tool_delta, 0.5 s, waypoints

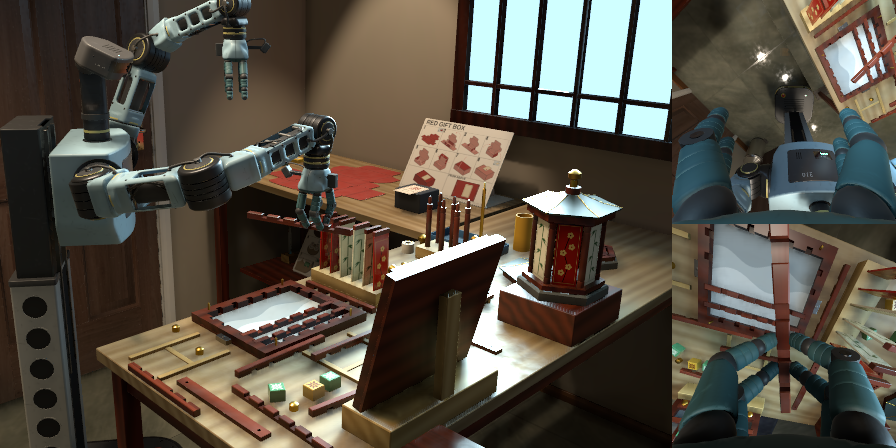R -39 523 1648, 0 100 1, 48 0 88, 8, tips 18 -13 129, 19 12 129, -19 12 129, -19 -12 130. L -258 262 1949, 0 100 0, 18 0 -98, 112, tips 19 66 131, 19 -66 131, -19 -66 131, -19 66 131. Base. Camera 765, 0 30 95, 100 -2 0

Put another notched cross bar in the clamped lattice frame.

R564501571485505442492t500512495i500482491m500481490r500520490 L498501499 B500500500
